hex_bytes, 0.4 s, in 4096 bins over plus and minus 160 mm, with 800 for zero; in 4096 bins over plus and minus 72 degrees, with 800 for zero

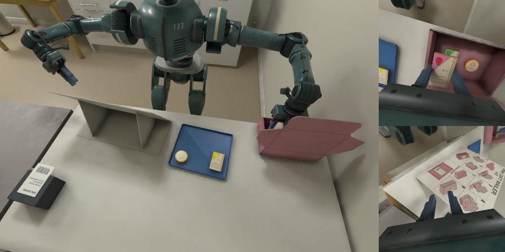R -532 559 615, 57 70 -42, 68 -69 -23, 30. L 357 625 395, -1 100 0, 99 1 -15, 48. Base. Camera 738, -1 83 55, 100 1 0

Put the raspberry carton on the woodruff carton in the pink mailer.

800800800800800800B9E804926850800800800A63800800800
